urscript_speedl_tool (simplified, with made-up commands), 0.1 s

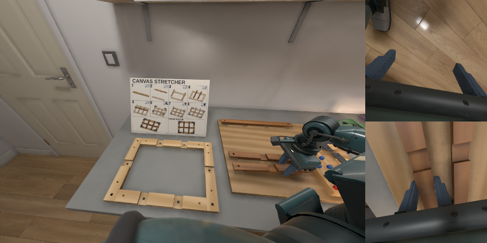R 392 452 269, 0 100 0, 3 0 100, 29. L -344 939 -219, 0 100 1, -94 1 -35, 110. Base. Head -20 39. Camera 1342, 0 63 77, 100 0 0

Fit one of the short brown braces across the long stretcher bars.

right: speedl(in_tool([0.167, 0.040, -0.062, 0.03, 0.01, -0.67]), a=5)
right: rq_move(254)
left: speedl(in_tool([0.000, 0.000, 0.000, 0.00, 0.00, 0.00]), a=5)
left: rq_move(0)
set_base([0.000, 0.000, 0.00])
set_head([0.00, 0.00])
